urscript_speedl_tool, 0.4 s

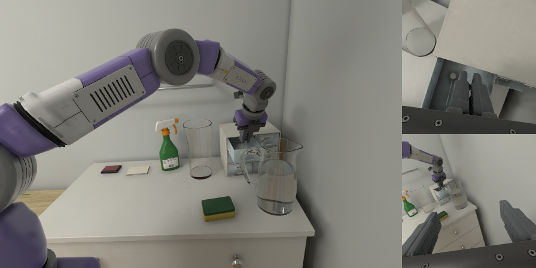R 31 170 -18, 49 10 87, 86 8 -50, 94. L 135 303 699, -9 89 45, 98 0 21, 9. Camera 475, -3 37 93, 100 7 0

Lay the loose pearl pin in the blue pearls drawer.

speedl(in_tool([0.000, 0.000, 0.000, 0.00, 0.00, 0.00]), a=5) # right
rq_move(0) # right
speedl(in_tool([-0.034, 0.000, 0.065, 0.01, 0.00, -0.01]), a=5) # left
rq_move(255) # left
